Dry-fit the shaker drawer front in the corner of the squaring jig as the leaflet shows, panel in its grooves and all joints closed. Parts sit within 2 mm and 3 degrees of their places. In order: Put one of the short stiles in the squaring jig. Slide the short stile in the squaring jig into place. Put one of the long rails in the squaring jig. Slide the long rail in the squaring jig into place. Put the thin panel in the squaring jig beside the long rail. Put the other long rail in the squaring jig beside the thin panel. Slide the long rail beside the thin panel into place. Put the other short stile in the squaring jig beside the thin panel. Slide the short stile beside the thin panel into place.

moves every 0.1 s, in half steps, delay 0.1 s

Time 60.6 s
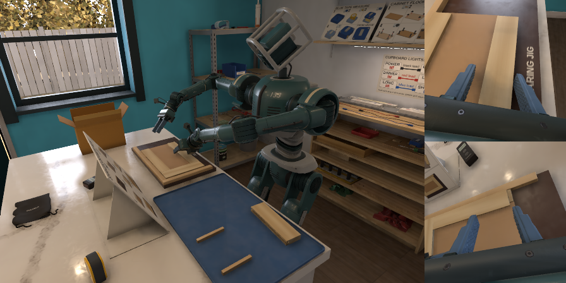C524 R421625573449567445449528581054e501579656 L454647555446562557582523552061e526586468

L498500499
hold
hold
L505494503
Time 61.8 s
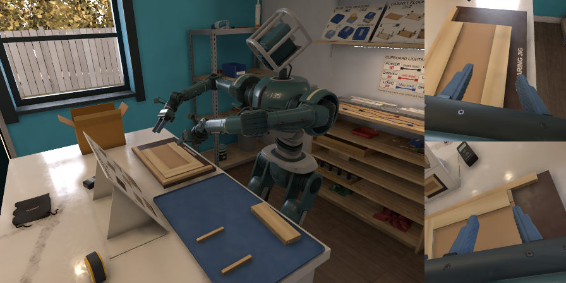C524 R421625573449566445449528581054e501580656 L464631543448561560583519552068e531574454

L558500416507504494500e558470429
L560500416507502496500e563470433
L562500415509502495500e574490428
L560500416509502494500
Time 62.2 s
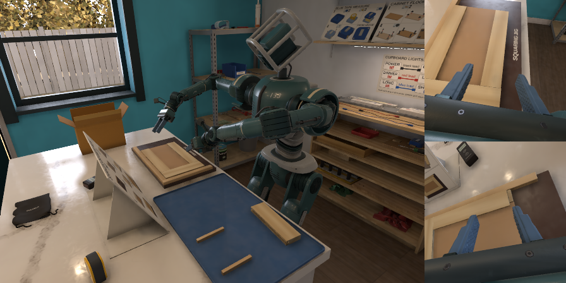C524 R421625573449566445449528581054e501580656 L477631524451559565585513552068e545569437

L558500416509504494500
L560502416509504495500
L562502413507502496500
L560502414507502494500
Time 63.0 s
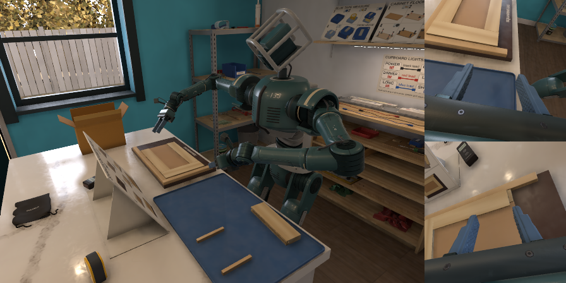C524 R421625573449566445449528581054e501580656 L504631487458555572587502549068e590587414

L560512414493502496500e582490499
L562514413493502496500
L562512415493502496500
L562512415492502494500
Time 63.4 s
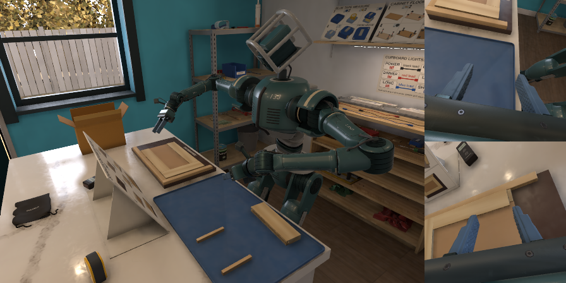C524 R421626573449567445449528581054e502581656 L517633468460560570587501548068e609586414

L560514414492502494500
L559514412493502496500
L560514414493502496500
L562514413492502494500
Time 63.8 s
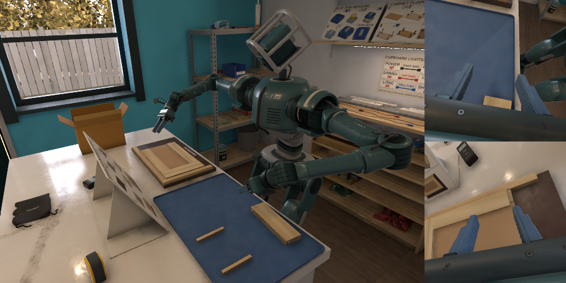C524 R421625573449567445449528581054e502581656 L531635449463565567588501547068e623585417

L560514416492502494500
L557512420493502496500
L549510429493502496500
L536508449495502497500
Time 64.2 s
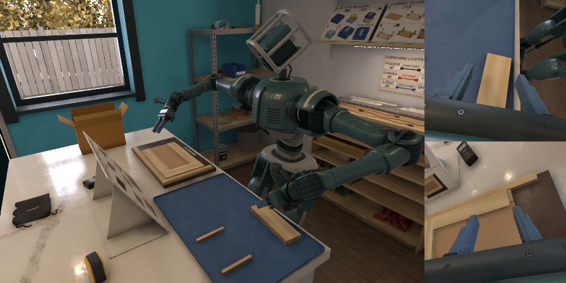C524 R421625573449567445449528581054e502581656 L544638431466569564589501546068e631584420

L522506467496502499500
L510504485498500499500
hold
hold
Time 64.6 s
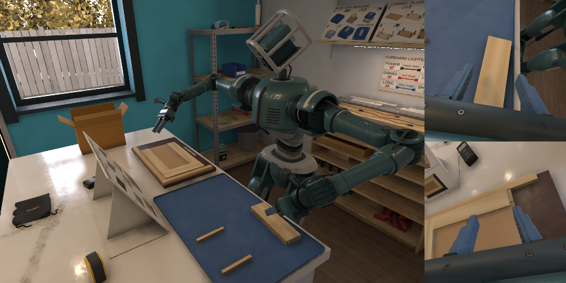C524 R421625573449567445449528581054e502581656 L548639425468571562589501545068e633583421

hold
L497508505
L494518510e491498496
L493534514501502498500e487498491
L492544517
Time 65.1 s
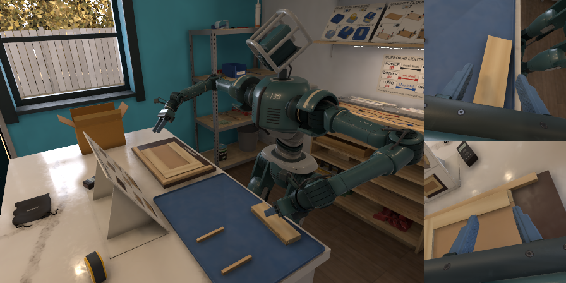C524 R421625573449567445449528581054e502580656 L548640426468571562589501545068e632583420

L492542510
L498536507
L501528502
L500522500
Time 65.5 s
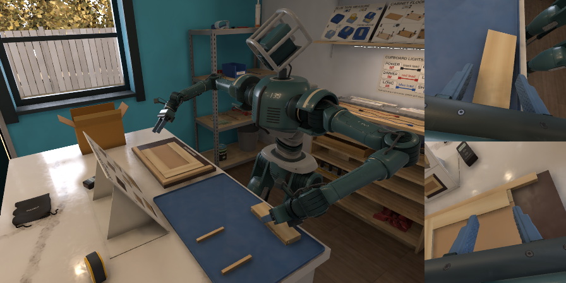C524 R421626573449567445449528581054e501580656 L546649429469571563590499545068e629584419

L500512500
hold
hold
L500500500500500500460
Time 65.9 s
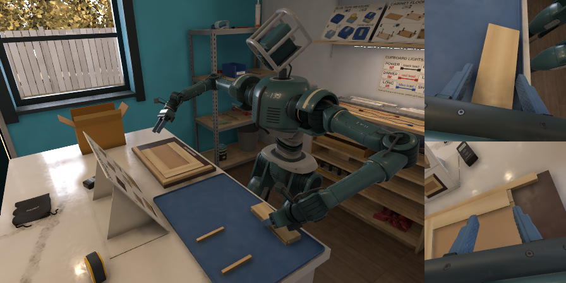C524 R421625573449567445449528581054e501580656 L546653429469571563589499545068e628585419

L500500500500500500460
L500500500500500500460
L500500500500500500490
L500500500500500500490
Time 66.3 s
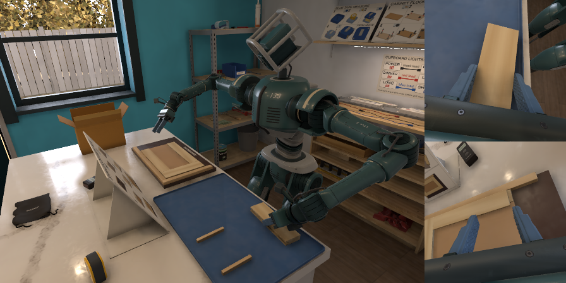C524 R421625573449567445449528581054e501580656 L546653429469571563589499545056e628585419

L500500500500500500490
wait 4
L500488500
L500474500
L500454500
L500438500
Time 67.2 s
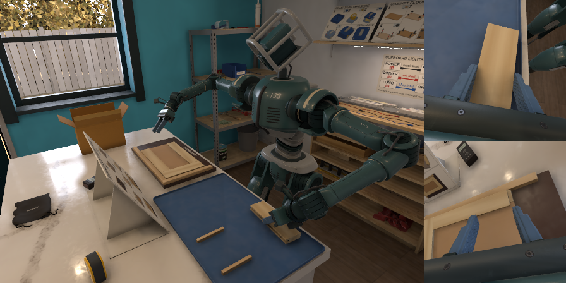C524 R421625573449567445449528581054e501580656 L546650429469571563589500545056e629584419

L500428500
L501432502
L500450500
L500468500
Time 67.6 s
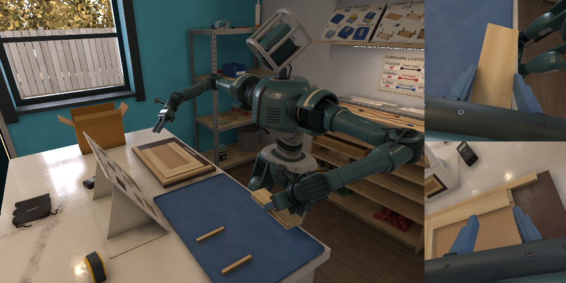C524 R421625573449567445449528581054e501580656 L546637429469571563589500545056e632582420

L500484500
hold
hold
hold
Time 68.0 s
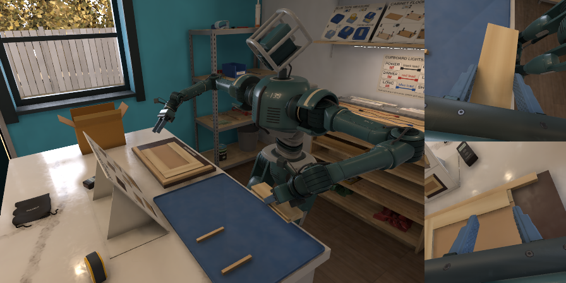C524 R421625573449567445449528581054e501580656 L546631429469571563589499545056e633582421

B500499498
B500495492
B500490484
B501484476
B501479469
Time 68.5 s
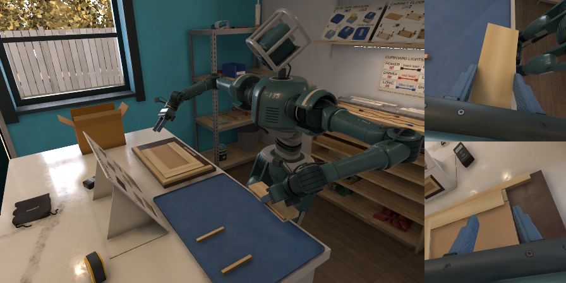C524 R421625577448567446450528582054e503580660 L544631431470571564590499543056e629582421

B501474463
B501471457
B501468452
B500466449
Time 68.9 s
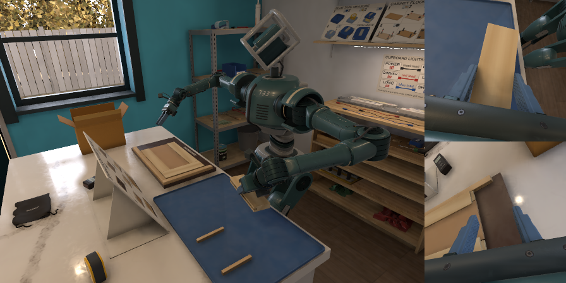C524 R420625606442567453461528588054e510580677 L524631446478571567595499532056e608582426

B500465447
B500465447
B501465447
B501467450
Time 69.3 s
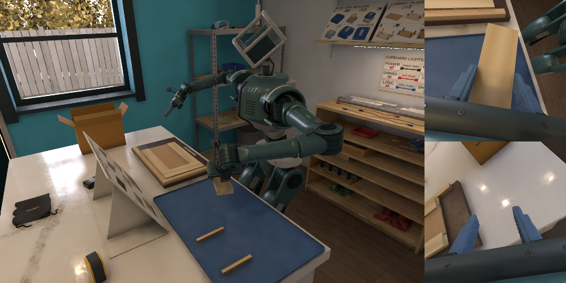C524 R423625639436567462473528592054e525580699 L503631466488571569598499518056e580582436

B500469453
B500472457
B501475462
B501480469
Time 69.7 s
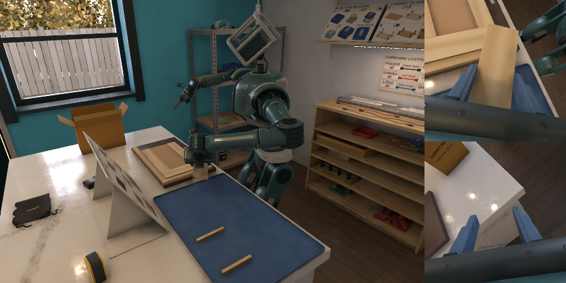C524 R432626678430566473489528595054e540580718 L482631494499571570600499502056e557582449

B501485477
B500490485
B500495493
hold
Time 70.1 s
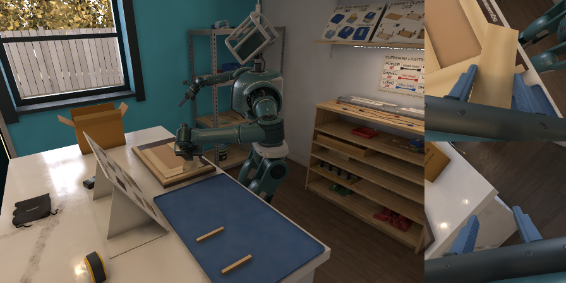C524 R438626694429566478496528596054e549580726 L475631507504571570600499494056e545582457

hold
hold
hold
L496500507500496500500
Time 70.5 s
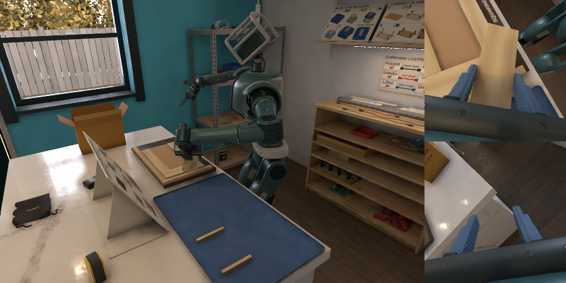C524 R439625695429567478497528596054e550580727 L474631508505571570600499494056e545582457

L489500513500490500500
L482498526500480500500
L472498536500472500500
L468500542500466500500
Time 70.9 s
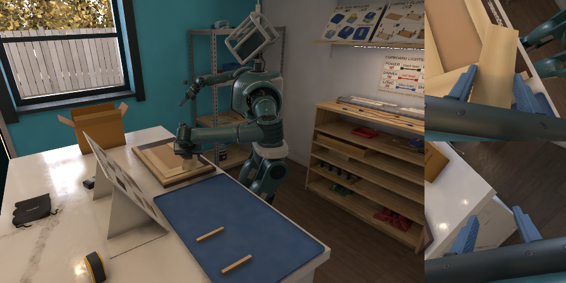C524 R439625695429567478497528596054e550580727 L473631510501571570600499499056e545582457

L465500547502464499500
L465498547502462501500
L465500547500462500500
L465500547500462500500
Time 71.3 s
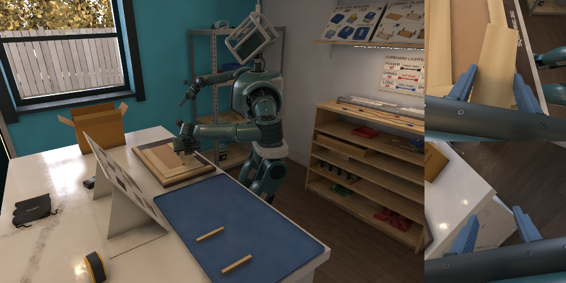C524 R439626695429567478497528596054e550580727 L464631521480571567596499529056e545582457

L465500547500464500500
L467500546500464500500
L467498546500462500500
L465498547500462500500
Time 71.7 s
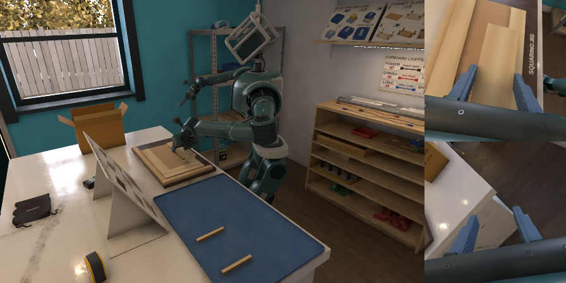C524 R439625695429567478497528596054e550580727 L456632531462572559584499555056e539583458

L465500547502462499500
L466500544502462499500
L466500544500462500500e430504525
L464502545500462500500
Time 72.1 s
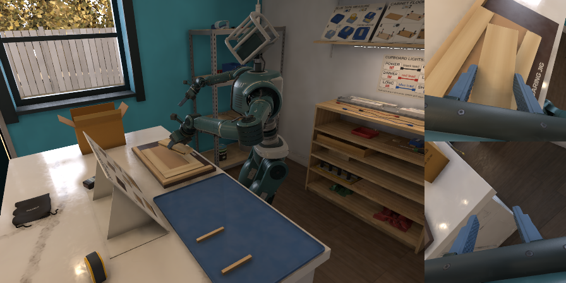C524 R439625695429567478497528596054e550580727 L449632542447572546565499576056e528584461

L464502545500462500500
L466504544502462499500
L464504545502462499500
L465506547500462500500
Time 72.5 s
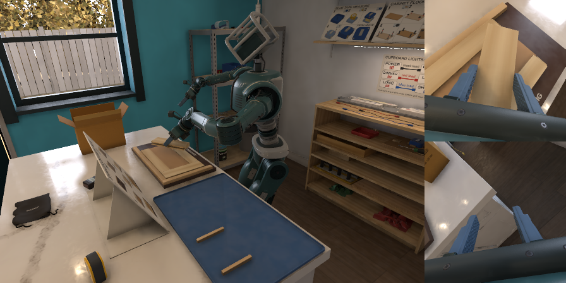C524 R439626695429567478497528596054e550580727 L441632552436571529541499591056e510587469

L467506546500462500500
L468508544500462500500
L466508544500464500500e435510582
L466506544500464500500
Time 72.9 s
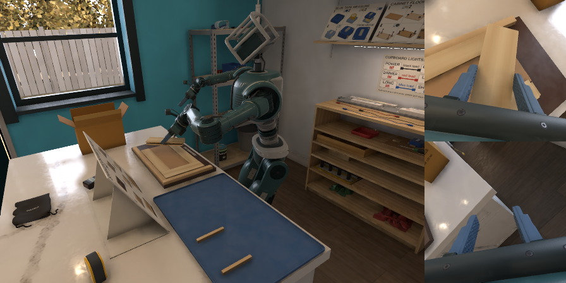C524 R439626695429567478497528596054e550580727 L433634562431571509512499599056e493592485

L466506544500464500500
L469508546500464500500
L467506546500462500500
L469506546500462500500e468500598
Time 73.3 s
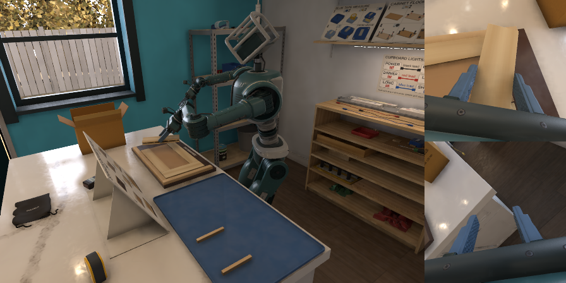C524 R439626695429567478497528596054e550580727 L425636572431571489484499599056e481595505

L469508546500464500500e473482594
L470508543500468500500e479472593
L475506540500470500500e488476586
L483502527500478500500e495490566
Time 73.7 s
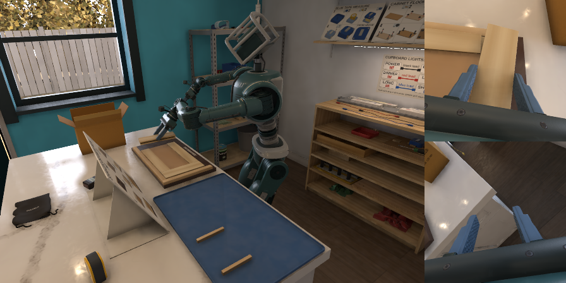C524 R439626695429567478497528596054e550580727 L419637581436571472460500592056e475592526

L488500518500486500500e500498539
hold
hold
L500500500
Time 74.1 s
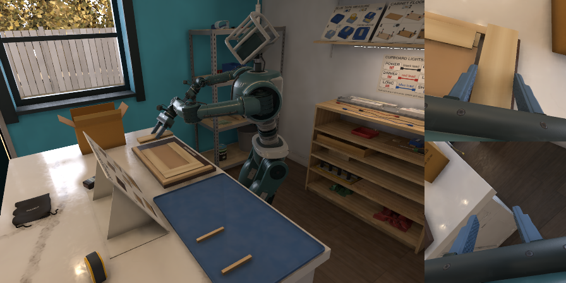C524 R439625695429567478497528596054e550580727 L415638586441571463446500584056e475591537

hold
L500502500
L498512501
L496522501498500501500
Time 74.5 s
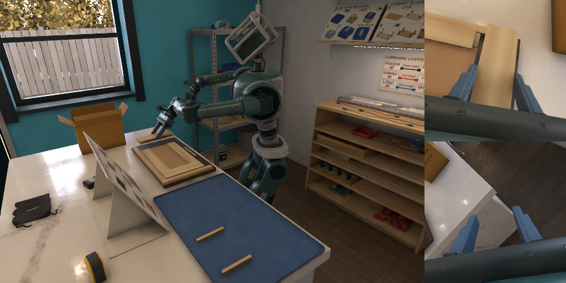C524 R439626695429567478497528596054e550580727 L415638586440571463447500585056e475591537

L497532503
L497538503498500501500
L499530502
L500520500
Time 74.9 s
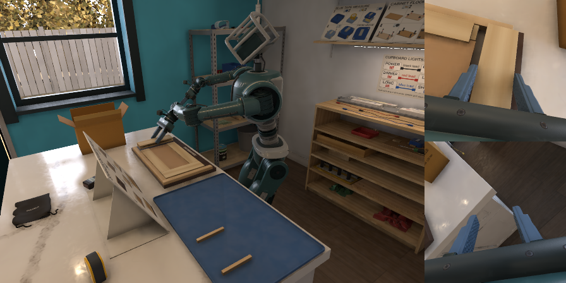C524 R439626695429567478497528596054e550580727 L414645586440571462447501585056e475594539

L500516500
L500512500
L496506499
L492504494500500500500
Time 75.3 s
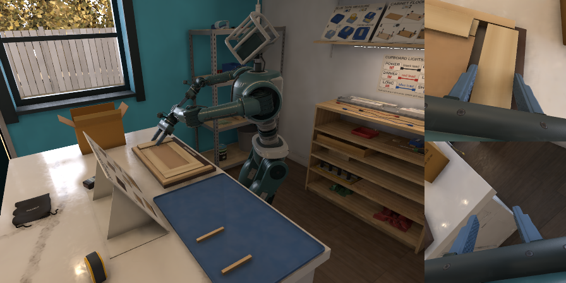C524 R439625695429567478497528596054e550580727 L414648586440570461447501585056e476596539

L488504493
L487504491
L492504494
hold
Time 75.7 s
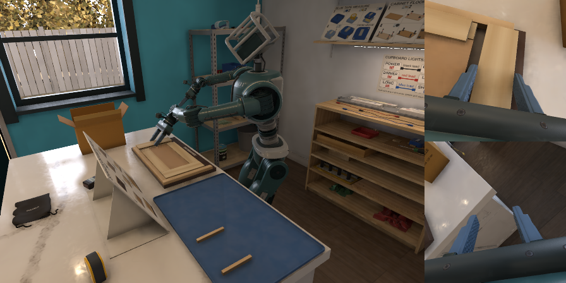C524 R439625695428566478497528596054e550580727 L413648586440570462447501585056e476596539

hold
L497502497
L497500497500500500510
L499500496500500500508
L499500498
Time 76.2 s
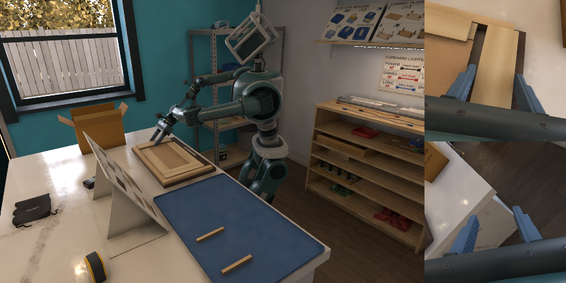C524 R439626695429567478497528596054e550580727 L412648585440570461446501584065e476596539

hold
hold
L501498502495500497500
L501498502490500494500
L498496501485500490500
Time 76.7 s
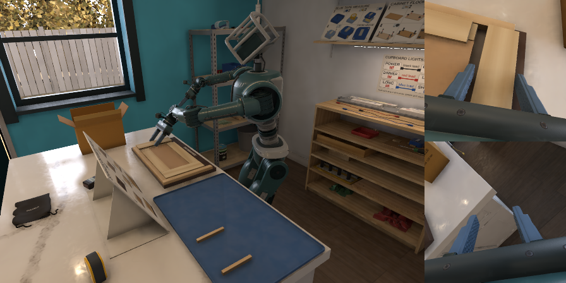C524 R439625695429567478497528596054e550580727 L413648585441570461447502584064e476596540

L498494501477500485509
L501496498480500487500
L504496493485500492500
L508498483490500494500
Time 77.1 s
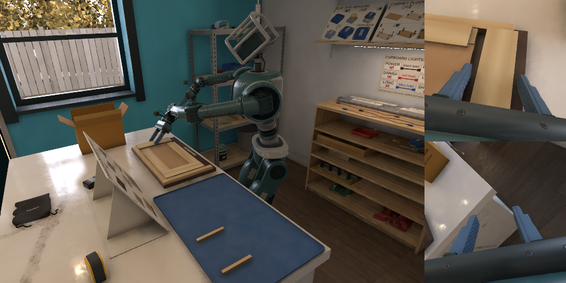C524 R439626695429567478497528596054e550580727 L412647585447569451447519583073e476594547

L511498478
L512500476
L511500478
L508500483
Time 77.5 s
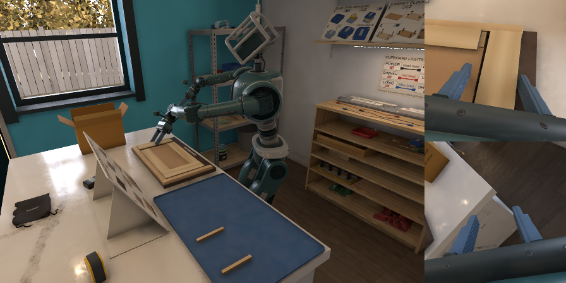C524 R439626695429567478497528596054e550580727 L414647582449568448448524582073e476594544

L505498486
L503500489
L504500491
hold
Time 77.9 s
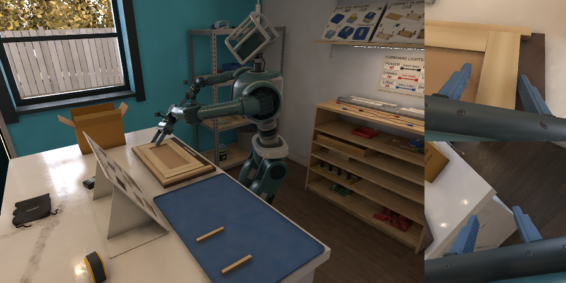C524 R439625695429567478497528596054e550580727 L416646578449568448448523582073e475594540

hold
hold
L499498502
L496494507
L494476510
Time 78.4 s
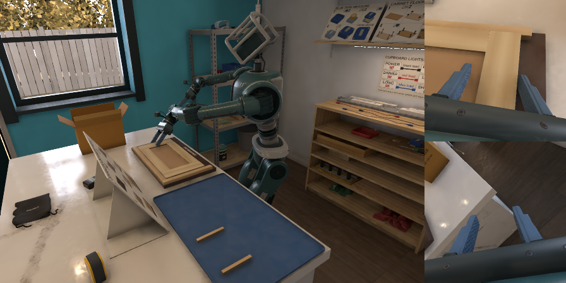C524 R439626695429567478497528596054e550580727 L416646578449568448448523582073e475594540

L498458507500500500507
L506436509502500501500e493450498
L517424516505500503500e495440495
L536432534508500506500e497444503
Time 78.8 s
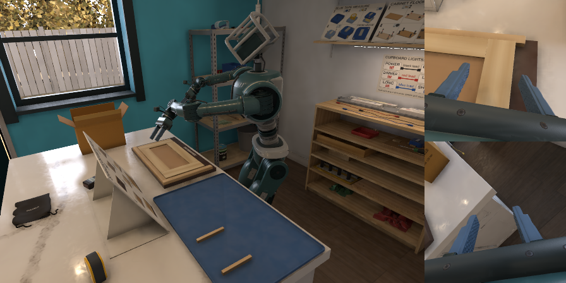C524 R439626695429567478497528596054e550580727 L416637580448568449448522582080e474587541

L555450551512500507500e501450512
L566460559515500508500e503450520
L566464561515498508500e508438531
L563470556512498507500e512438536
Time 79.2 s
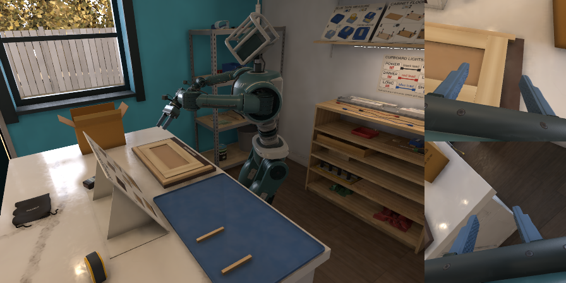C524 R439626695429567478497528596054e550581727 L427625590444569455447512584080e475576543

L555474550512500507500e512454528
L538482535509500504500e509470518
L522490521505500503500e506484515
L509494510e504490507
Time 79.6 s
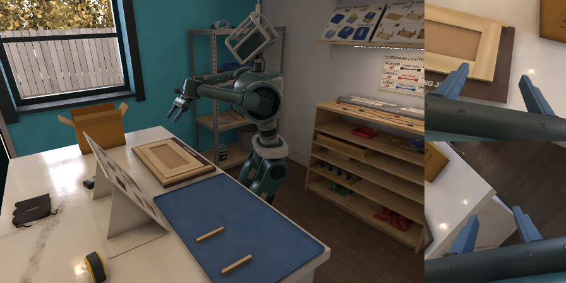C524 R439626695429567478497528596054e550580727 L438619600440570460446502584080e477565549

hold
L500500500
hold
hold
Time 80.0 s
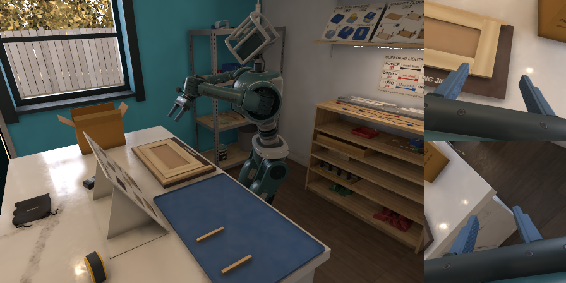C524 R439626695429567478497528596054e550580727 L439618602440570461446501584080e477564550

hold
hold
hold
hold
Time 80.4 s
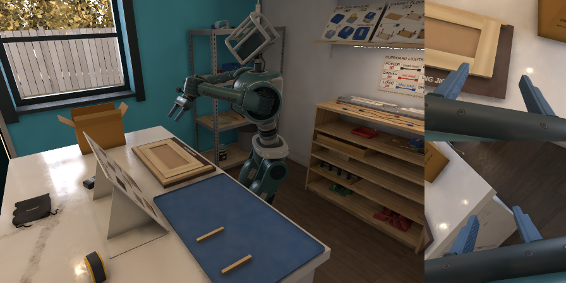C524 R439625695429567478497528596054e550580727 L439618602440570461446501584080e477564550

hold
hold
hold
hold
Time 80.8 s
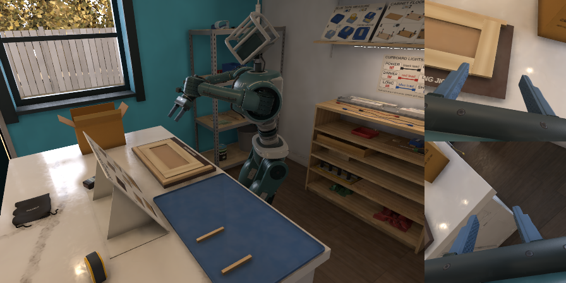C524 R439625695429567478497528596054e550580727 L439618602440570461446501584080e477564550

done
